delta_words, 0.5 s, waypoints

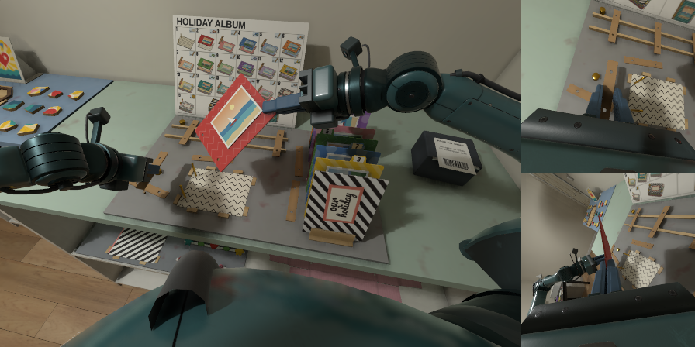R 18 229 357, -86 39 32, 51 69 51, 1. L -256 385 354, 12 77 63, 98 0 -19, 20. Base. Head -14 49. Camera 472, 0 75 66, 100 0 0

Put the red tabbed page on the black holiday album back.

R left 58 down 18 near 27 tipnear 8 cw 17 tipleft 9 close 1 L right 0 tipaway 0 close 19 B500500500 E501499
